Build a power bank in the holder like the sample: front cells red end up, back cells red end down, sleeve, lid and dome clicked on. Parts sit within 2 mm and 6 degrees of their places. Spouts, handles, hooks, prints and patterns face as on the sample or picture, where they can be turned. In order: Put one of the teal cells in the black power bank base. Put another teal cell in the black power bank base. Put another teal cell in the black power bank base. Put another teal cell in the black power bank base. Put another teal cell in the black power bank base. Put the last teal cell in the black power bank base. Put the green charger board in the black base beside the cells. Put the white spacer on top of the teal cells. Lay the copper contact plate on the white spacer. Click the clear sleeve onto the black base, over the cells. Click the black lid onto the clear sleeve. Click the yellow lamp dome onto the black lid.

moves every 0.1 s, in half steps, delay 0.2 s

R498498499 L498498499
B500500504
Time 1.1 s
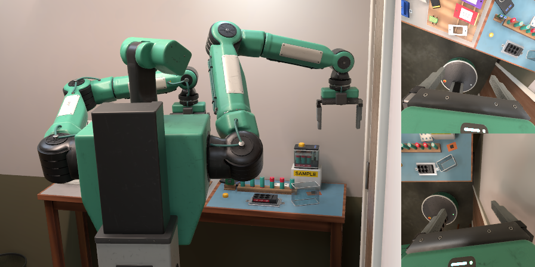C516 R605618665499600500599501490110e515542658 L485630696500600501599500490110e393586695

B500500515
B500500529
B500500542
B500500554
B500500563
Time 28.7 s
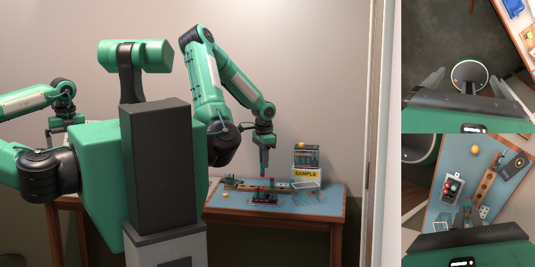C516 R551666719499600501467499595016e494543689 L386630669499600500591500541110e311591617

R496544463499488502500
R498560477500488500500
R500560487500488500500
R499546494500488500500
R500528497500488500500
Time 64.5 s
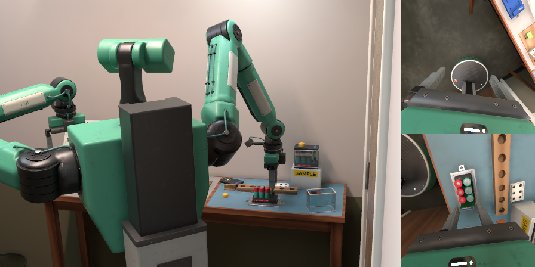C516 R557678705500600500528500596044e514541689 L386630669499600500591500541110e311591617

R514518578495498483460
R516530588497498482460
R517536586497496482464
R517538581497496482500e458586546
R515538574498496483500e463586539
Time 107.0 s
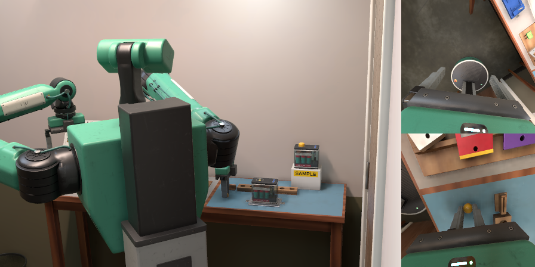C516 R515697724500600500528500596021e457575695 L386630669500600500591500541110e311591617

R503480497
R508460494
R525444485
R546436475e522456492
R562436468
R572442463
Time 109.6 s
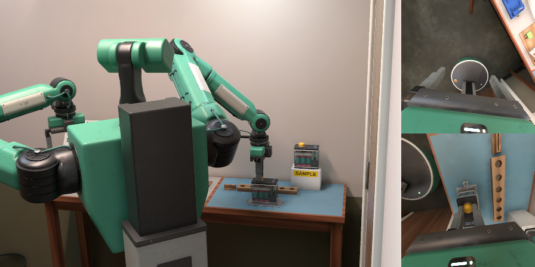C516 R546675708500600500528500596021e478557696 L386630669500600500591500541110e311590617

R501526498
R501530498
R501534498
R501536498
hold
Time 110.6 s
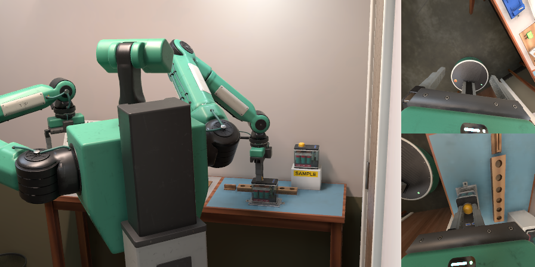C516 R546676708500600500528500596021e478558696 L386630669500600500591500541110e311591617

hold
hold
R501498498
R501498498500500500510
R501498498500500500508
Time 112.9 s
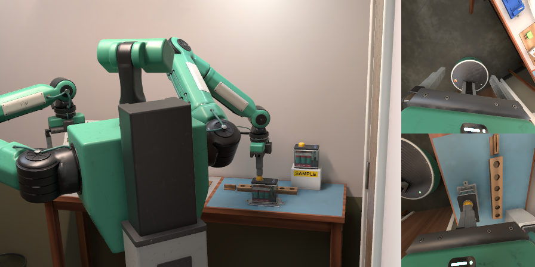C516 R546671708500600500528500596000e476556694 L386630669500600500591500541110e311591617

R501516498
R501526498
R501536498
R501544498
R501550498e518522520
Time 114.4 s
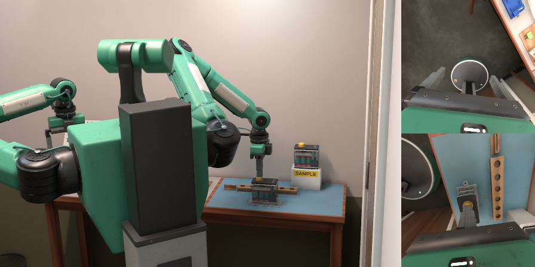C516 R546673708500600499528500596000e477556695 L386630669500600500591500541110e311591617

hold
hold
R500482497
R500464497500500500540
R496448492500500500540
R491440485500500500540
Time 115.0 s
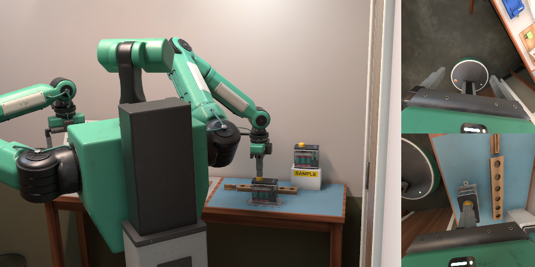C516 R546670708500600500528500596000e475554693 L386630669499600500591500541110e311590617

R488438480500500500540e472470462
R486448476500500500540
R491464480500502500523
R494478488
R497490495
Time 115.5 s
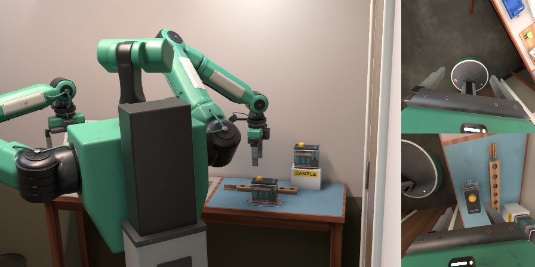C516 R543655704500600500528500596090e468547683 L386630669500600500591500541110e311590617

hold
hold
hold
hold
hold
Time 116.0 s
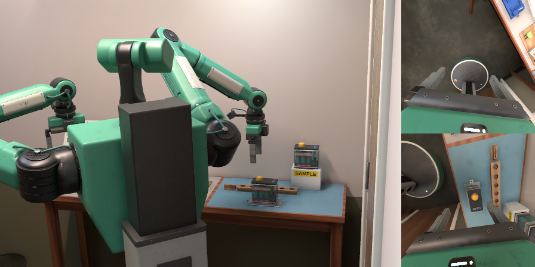C516 R542653703500600500529500596090e467547682 L386630669500600500591500541110e311590617

hold
hold
hold
hold
hold
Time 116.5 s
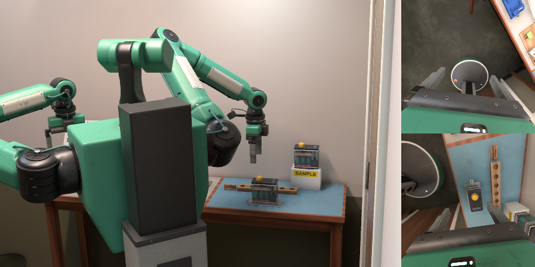C516 R542653703500600500529500596090e467547683 L386630669500600500591500541110e311590617

done
